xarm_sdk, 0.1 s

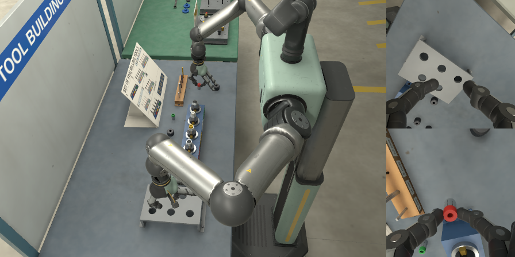R 408 -485 131, 1 0 -100, -98 22 -1, 14, tips 0 -17 145, 23 90 139, 0 15 147, -23 89 140. L 452 349 316, 1 0 -100, 85 52 1, 32, tips 0 26 145, 23 -103 129, 0 -24 146, -23 -102 129. Base. Camera 259 891 1346, 9 -65 -75, -99 -9 -5
right.set_servo_cartesian([408.3, -485.4, 130.7, -179.4, 0.2, -102.7])
right.set_gripper_position(96)
right.move_thumb(0.0, -17.3, 144.8)
right.move_index(23.0, 89.7, 139.5)
right.move_middle(0.0, 14.7, 146.5)
right.move_ring(-23.0, 89.5, 139.7)
left.set_servo_cartesian([451.5, 348.9, 316.0, 179.6, 0.3, 121.5])
left.set_gripper_position(214)
left.move_thumb(0.0, 25.9, 145.0)
left.move_index(23.0, -102.9, 128.7)
left.move_middle(0.0, -23.6, 146.4)
left.move_ring(-23.0, -102.2, 129.4)
base.move(0.0, 0.0, 0.0)

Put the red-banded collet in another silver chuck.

right.set_servo_cartesian([422.4, -447.2, 160.4, -179.9, 0.0, -101.3])
right.set_gripper_position(2)
right.move_thumb(0.0, -9.3, 142.0)
right.move_index(23.0, 87.2, 141.1)
right.move_middle(0.0, 3.4, 142.4)
right.move_ring(-23.0, 89.9, 139.5)
left.set_servo_cartesian([452.2, 349.0, 315.6, 179.7, 0.4, 121.5])
left.set_gripper_position(218)
left.move_thumb(0.0, 25.8, 145.0)
left.move_index(23.0, -103.3, 128.2)
left.move_middle(0.0, -23.7, 146.4)
base.move(0.0, 0.2, 0.0)
